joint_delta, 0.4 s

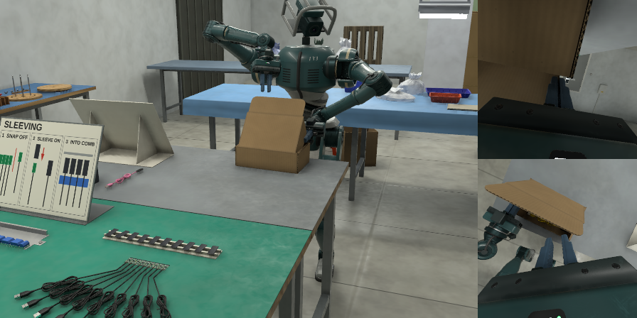R joints 132 33 -108 119 -79 69 45, 420 -69 1098, 39 13 -91, 59 -80 14, 18. L joints 88 32 -130 124 -14 -89 122, 494 122 912, 97 -6 -22, 6 100 2, 2. Torso joints 373. Base. Camera 2332 595 1436, -88 -37 -31, -38 93 -2

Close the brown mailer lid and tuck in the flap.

R459442548365596566255512 L500500499497500499499498 B500500500
